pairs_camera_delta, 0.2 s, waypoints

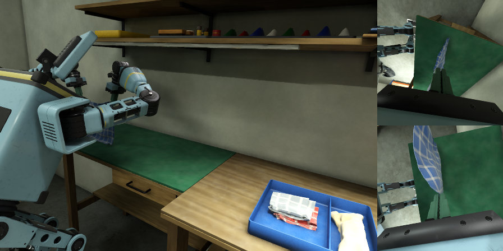R -425 -126 1361, -33 85 40, 49 -21 85, 2. L -660 -171 1478, 23 97 10, 48 -21 85, 2. Base. Camera 513, 5 -96 -27

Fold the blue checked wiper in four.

R: position x=-4 y=-28 z=-19 rotation rx=+1.6 ry=-0.1 rz=+2.6 grip=-1 | L: position x=-3 y=-28 z=-17 rotation rx=-1.7 ry=+1.1 rz=-2.3 grip=-2 | base forward=+0 left=+0 turn_left=+0.0
